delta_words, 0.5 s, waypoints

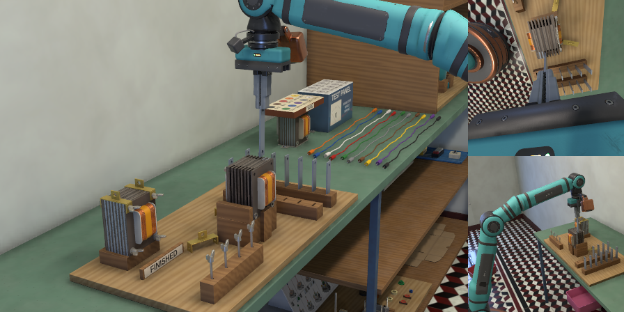R 52 338 1393, -3 100 -3, -86 0 51, 3. Base. Camera 653, -1 31 95, 100 3 0

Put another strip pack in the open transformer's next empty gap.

R left 3 down 59 near 4 close 3 B500500500
